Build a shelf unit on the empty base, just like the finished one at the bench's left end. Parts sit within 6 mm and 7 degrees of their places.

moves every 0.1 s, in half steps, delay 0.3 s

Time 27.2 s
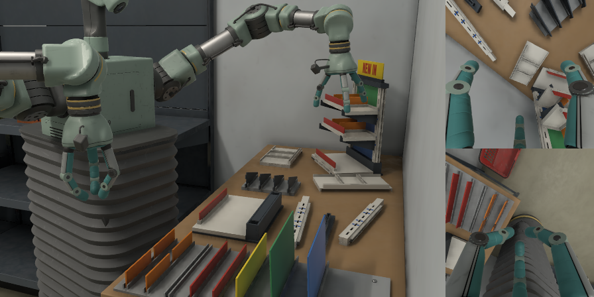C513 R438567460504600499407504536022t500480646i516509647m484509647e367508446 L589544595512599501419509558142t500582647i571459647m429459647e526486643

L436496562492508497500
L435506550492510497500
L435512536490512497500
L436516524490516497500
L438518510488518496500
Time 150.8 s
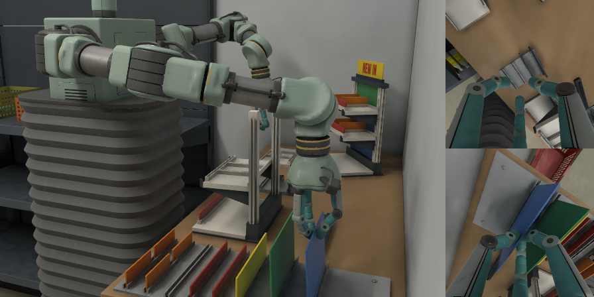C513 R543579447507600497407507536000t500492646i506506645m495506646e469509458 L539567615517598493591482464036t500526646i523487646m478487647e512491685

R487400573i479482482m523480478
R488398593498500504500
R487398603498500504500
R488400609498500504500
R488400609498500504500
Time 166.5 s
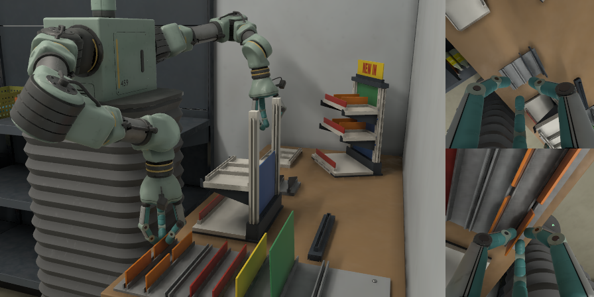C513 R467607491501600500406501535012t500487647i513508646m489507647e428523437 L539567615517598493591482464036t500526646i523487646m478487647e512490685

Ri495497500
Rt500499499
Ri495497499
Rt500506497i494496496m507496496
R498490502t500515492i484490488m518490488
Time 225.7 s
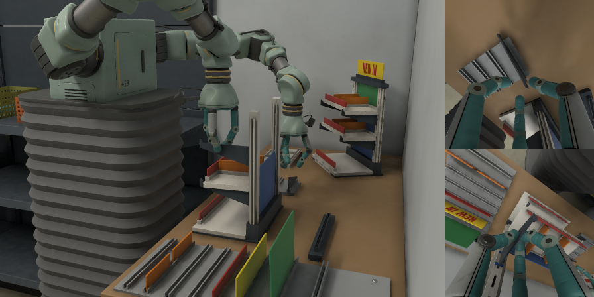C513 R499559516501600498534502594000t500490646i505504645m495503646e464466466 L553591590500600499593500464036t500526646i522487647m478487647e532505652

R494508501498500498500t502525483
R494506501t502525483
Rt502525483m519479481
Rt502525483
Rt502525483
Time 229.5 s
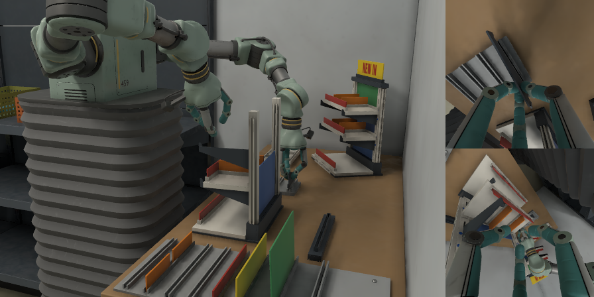C513 R495548528523582553497446584035t500474646i522513646m478513646e441482443 L553600589500600500593500464000t500510646i505496645m495497646e532511650

R489494527536486470500 L462434483470484514500
R489494527534486468500 L458438481463480518500
R488494529534488468500 L454442478463480521500
R488496529534490468500 L452444478461480523500
R488496529534490468500 L453444476461480523500
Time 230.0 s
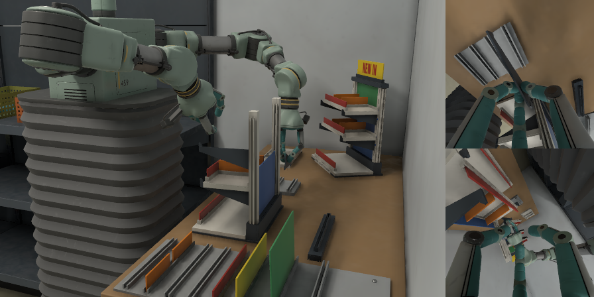C513 R493547534530560574476430567035t500474646i522513646m478513646e433496437 L548586586495599487596501471000t500510646i505496645m495497646e530506657

R488496529534492468500 L453444476463480523500
R488496529533492466500 L453444476462480525500
R488496529533494466500 L453444476462480527500
R489496527533494466500 L450446478462482529500
R491496525530496468500 L453444476464482530500
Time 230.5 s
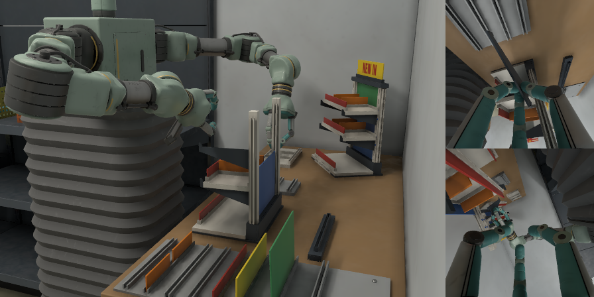C513 R491545540535532588455424546035t500474646i522513646m478513646e426514435 L539574581484590459598511484000t500510646i505496645m495497646e524509669

R491496521526498473500 L452446478464484530500
R494496517519498480500 L453446476466484530500
R495496511514500488500 L451446476466486532500e478516527
R495498505507500493500 L451446476466488532500
L451446474465488534500
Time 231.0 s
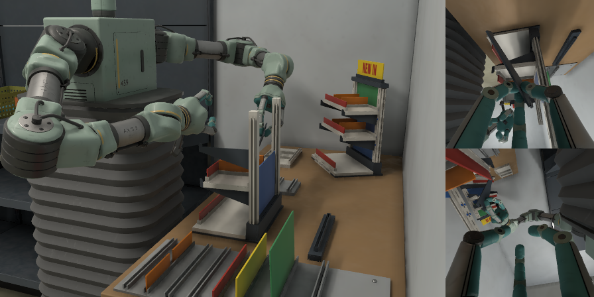C513 R489544545536504593436428528035t500474646i522513646m478513646e419542441 L528562574473569433595529492000t500510646i505496645m495496646e517514679

L451446474465488534500
R498498502 L451446474465490534500
L451446474465492534500
L451446474465492534500
L451446474465494536500
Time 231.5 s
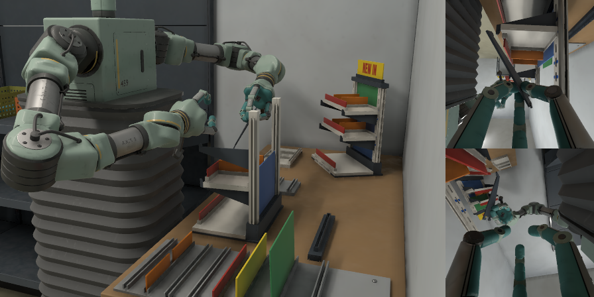C513 R489544546536500593434430526035t500474646i522513646m478513646e417545442 L519551569467546418588547491000t500510646i505496645m495496646e514517683

L451448474467496534500
L455452476469498534500
L460458479474498529500
L472468484481498522500
L481478490488498513500
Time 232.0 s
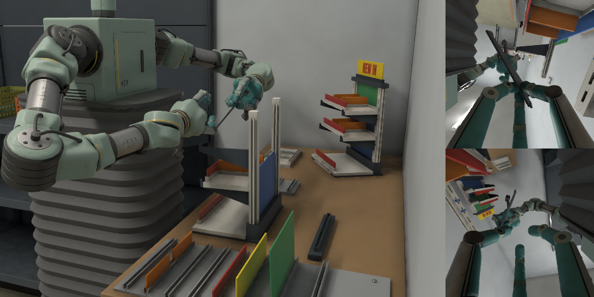C513 R489544546536500593434430526035t500474646i522513646m478513646e418545442 L508539563463514408573566481000t500510646i505496645m495496646e510526684

hold
hold
L496498501498500500500
hold
hold
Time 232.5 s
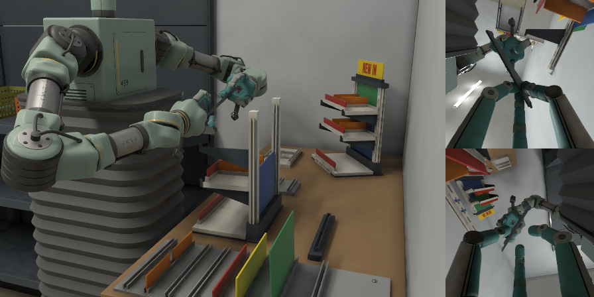C513 R489544546536500593434430526035t500474646i522513646m478513646e418545442 L505534561463502407566571475000t500510646i505496645m495496646e510531684

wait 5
R501498508t500505500i496498500m503498500
R504498519
R510498535m503498500
R514498546t500505500i496498500m503498500
R516498550498502500500i496498500m503498500
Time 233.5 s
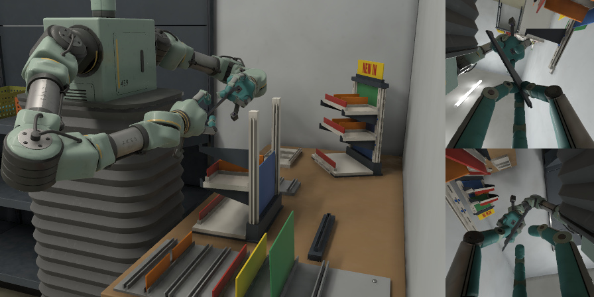C513 R489544546536500593434430526034t500475646i521512646m478513646e418545442 L505535561463501407566571475000t500510646i505496645m495496646e509531684

R516498546t500504500m503498500
R512496536t500505500i496498500m504498500
R507498525i496498500m504498500
Rt500505500i496498500m504498500
Rt500505500i496497500m504498500
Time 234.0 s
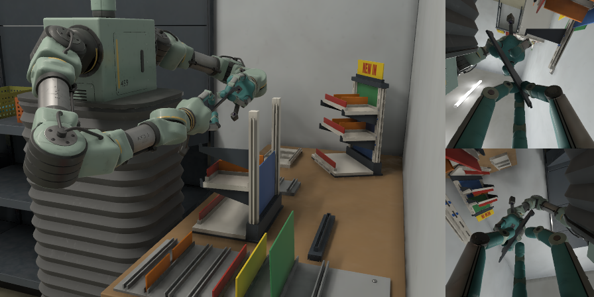C513 R493544555537500593434430526020t500483646i515509646m483510646e431543444 L505535561463501407566571475000t500510646i505496645m495496646e509531684

R498496502t500505500i496497500m504498500
Rt500505500i496497500m504498500
Rt500499500i496497500m504497500
Ri495497499m504497500
Rt500499499i494496499m500499500
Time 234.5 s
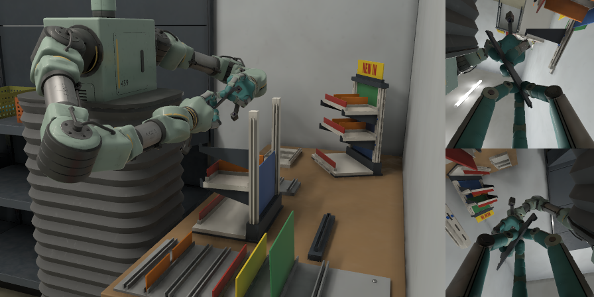C513 R494544558537501593434430527009t500489647i511507647m488507646e433542445 L505535561463501407566571475000t500510646i505496645m495496646e509531684

Rt500507497i494496496m505497497
Rt500516492i486491489m515491489
Rt500524486i477486480m525486480
Rt500524485i476484478m526485478
Rm525485480
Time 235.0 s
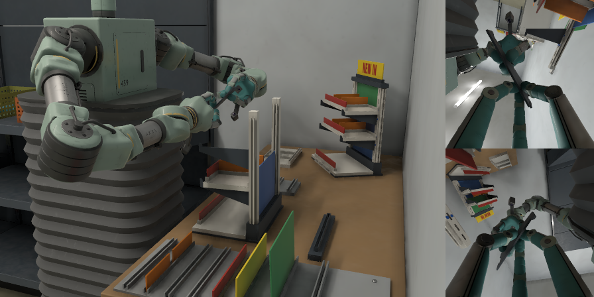C513 R494544558537501593434430527003t500489647i506504647m492505646e433542445 L505535561463501407566571475000t500510646i505496645m495496646e509531684

Rt500522486i477483480m524485480
hold
Ri476484479
hold
Lt500489494i486508491m514509490
Lt500501500i499500500m501500500
Lt500501500i501499500m499499500
Lt500502500i502499500m498499500
Lt500503499i503499499m497499499
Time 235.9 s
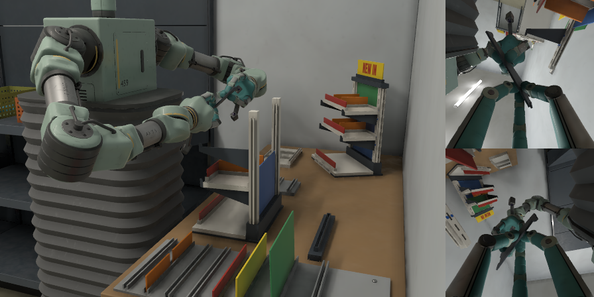C513 R494544558537501593434430527000t500491646i504505645m494505645e433542445 L505535561463501407566571475000t500510646i505496645m495496646e509531684

Lt500507500i507496500m492496500
Lt500508500i508496500m492496500
Lt500504501i507497501
hold
Lm498499501
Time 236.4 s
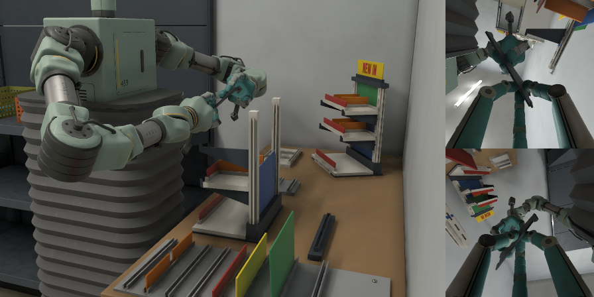C513 R494544558537501593434430527000t500491646i504505645m494504645e433542445 L505535561463501407566571475008t500515646i509494645m491494646e509531684

R496498498 L499496504
R497498496 L503496510
R493498489 L509498525
R492498481498500502500 L515500542502500498500
R492500471493500505500 L521506553507502493500
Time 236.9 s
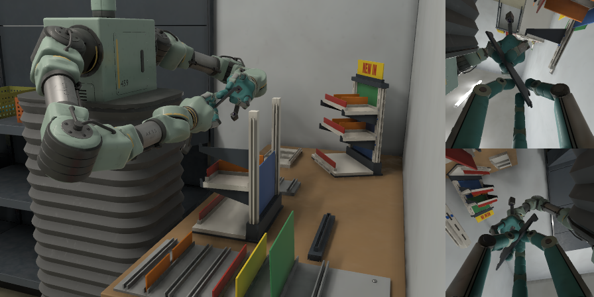C513 R493544558537501593434430527000t500491646i504505645m494505645e433542444 L505534561463501407566571475021t500519647i516491646m484490647e509531684

R491502463486500512500 L527512556514502486500
R494504455479498520500 L530520548521504478500
R496506449472498527500 L531528540530506474500
R501506446468500530500 L530532534534508468500
R505506448464502532500 L530534530537508466500
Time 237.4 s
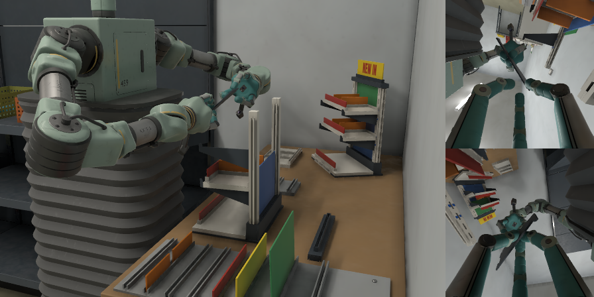C513 R492545553537506593437428530000t500491646i504505645m494505645e429539442 L509536570463507407569569477021t500519647i516491646m484490647e505527689

R506504454464504532500 L529534528535508464500
R507502465461504533500 L529532528535510464500
R507498475462504531500 L527530526535512464500
R508496483462506531500 L527530526537512466500
R509494493462506529500 L525530523537514466500
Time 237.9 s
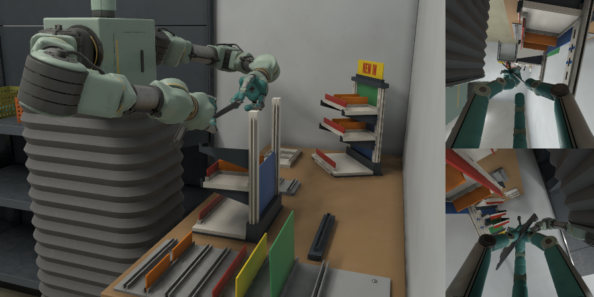C513 R493548541532538587455425549000t500491646i504505645m494504645e433507436 L516545578463540416584553489021t500519647i516491646m484490647e507518691

R507494505460508529500 L525532523535514466500
R506496517458510527500 L523532523535516466500
R505498527459510525500e580342617 L523532523534516468500
R503500537459512525500e579352639 L522530521536518468500
R503504543459514523500e575368659 L522530519536518468500
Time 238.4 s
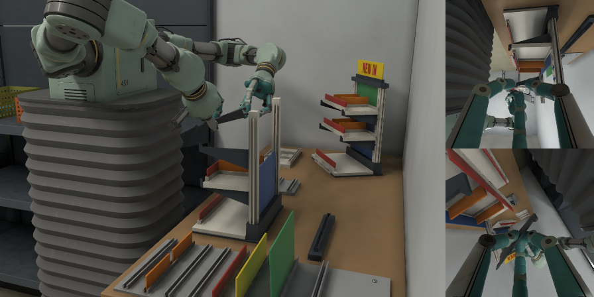C513 R495548539525563573471432568000t500491646i504505645m494504645e442483443 L522552583468565431593536491021t500519647i516491646m484490647e510514688

R504508547459516521500e570382676 L522530517536520468500
R508512551459516521500e564408680 L522530515536520470500
R513516554459516519500e559440671 L521530513536520472500
R521520555459516519500 L521528511538520473500
R531522554457518519500 L521528511538520473500
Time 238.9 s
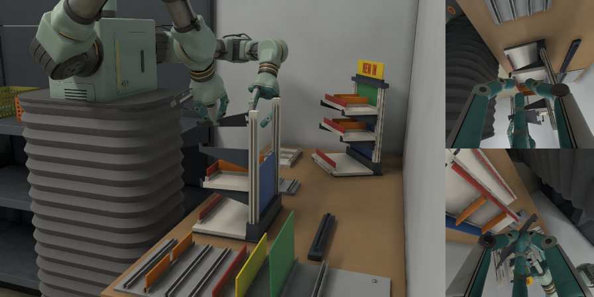C513 R497550547517587546490455589000t500491646i504505645m494504645e460447480 L528560588479587456597516484021t500519647i516491646m484490647e517510680

R542524554458518517500 L523526509540522475500
R548524550460518517500 L523526509537520477500
R550524547464516514500e540524578 L521524507537520479500e534468438
R545520540470514512500e545542590 L517520506531516482500
R535516529477512509500e534538569 L512512504524512485500
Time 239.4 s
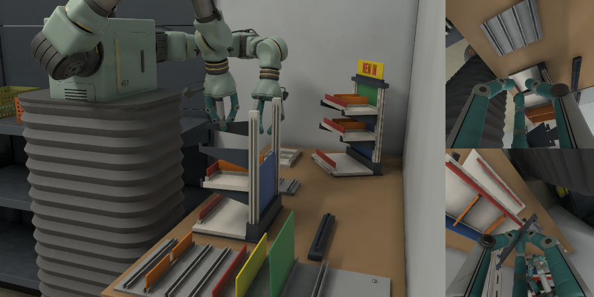C513 R503555557509598519505480598000t500491646i504505645m494505645e469443506 L533566591490598481596505474021t500519647i516491646m484490647e522506672

R520508517483508506500e524524549 L506506501515508490500
R507504509 L500502502509504495500
R500498502
hold
hold
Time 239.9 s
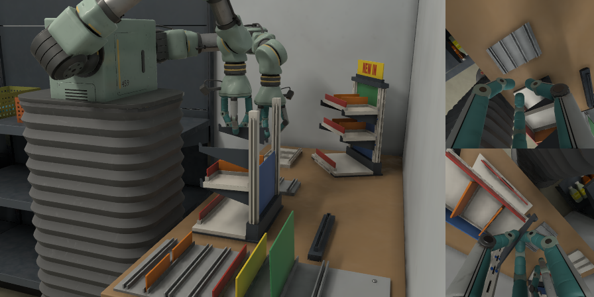C513 R511559563502600499515500599000t500491646i504505645m494505645e478450525 L537571593500600500594500465021t500519647i516491646m484490647e528501662

hold
hold
hold
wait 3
R502500496498500500500
R509500495e511516493
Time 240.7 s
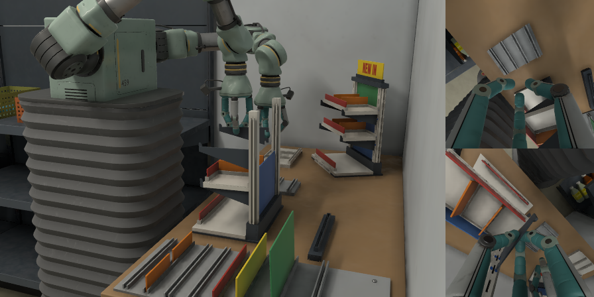C513 R511559563502600499515501599000t500491646i504505645m494505645e478450525 L537571593500600500593500464021t500519647i516491646m484490647e528501662

R511500493496498499500e514520488
R511498493e514522482
R507498495e512520481
R504496497e510516481
R501498496e510516481
R499498496e510514483
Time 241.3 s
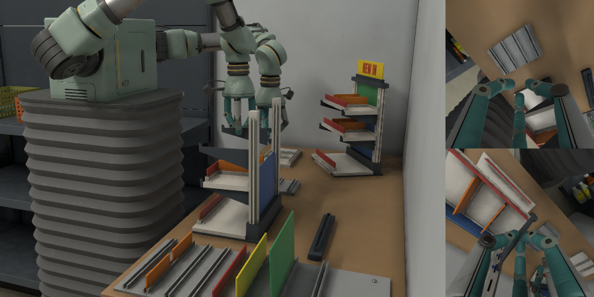C513 R513560562502600497514502599000t500491646i504505645m494505645e480453523 L537571593500600500593500464021t500519647i516491646m484490647e528501662

R499498494
R499496496500502500500
R498498498500506500500
R499498504500510500500
R503498508500514500500
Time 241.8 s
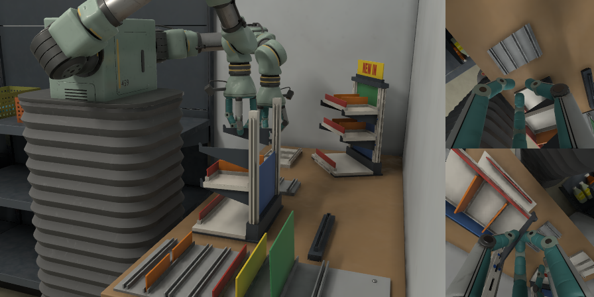C513 R514559562502600497514502599000t500491646i504505645m494505645e481454520 L537571593500600500593500464021t500519647i516491646m484490647e528501662

R505496511500516498500
hold
hold
hold
R496498499
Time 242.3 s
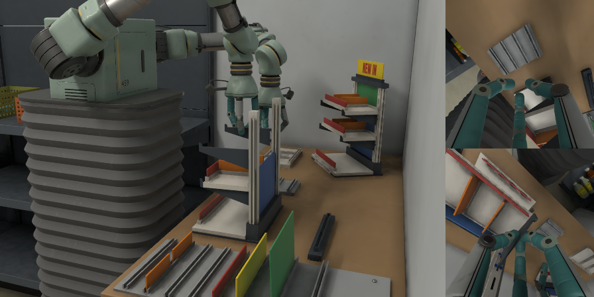C513 R515559563503600497523502597000t500491646i504505645m494505645e481454522 L537571593500600500593500464021t500519647i516491646m484490647e528501662

hold
hold
hold
hold
hold
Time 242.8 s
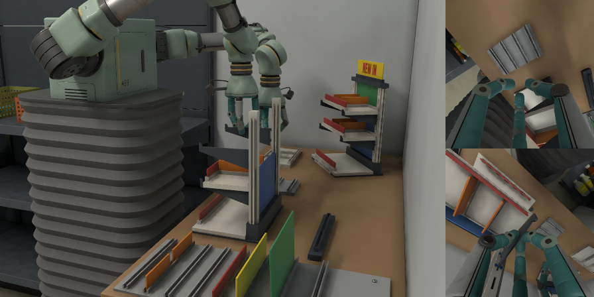C513 R515560563503600497523502597000t500491646i504505645m494505645e481454522 L537571593500600500593500464021t500519647i516491646m484490647e528501662

hold
hold
R504496502502508502500
R509496507502516502500
R515496510502522502500
